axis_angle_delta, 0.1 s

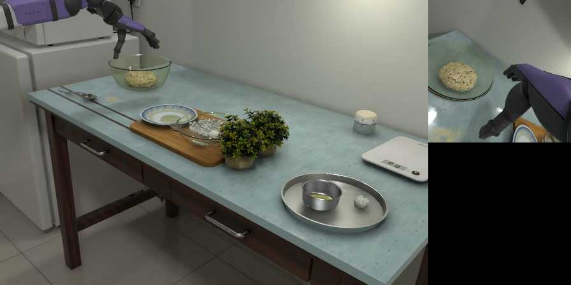R -81 -575 922, -3 -12 -99, -18 -98 12, 93, tips 15 -22 117, 21 117 111, 4 119 114, -13 119 111, -29 114 89. Base. Camera -1273 338 1272, 61 -68 -42, -73 -68 3

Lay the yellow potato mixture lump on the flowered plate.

position: 3.8 -3.7 -0.7; rotation: 0.49 -0.11 0.86 6.4; thumb: 0.0 -0.2 -0.2; index: 0.0 0.1 -0.1; middle: 0.0 0.0 0.1; ring: 0.0 0.0 0.0; little: 0.0 0.0 0.0
base: 0.0 0.0 0.0
